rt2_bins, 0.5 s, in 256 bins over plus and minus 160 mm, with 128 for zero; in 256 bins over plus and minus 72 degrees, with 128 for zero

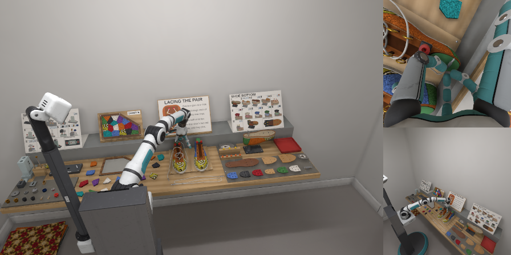R 732 -285 127, 12 25 -96, 90 -44 -1, 13, tips 0 -15 133, 113 -37 129, 9 11 132, -9 12 133, -113 -37 129. Base. Camera -833 -279 1203, 85 -6 -53, -10 -99 -5

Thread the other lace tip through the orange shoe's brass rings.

0 128 128 120 132 127 125 234 128 128 128 128 128 128 128 128 128 128 128 128 128 128 128 128 128 128
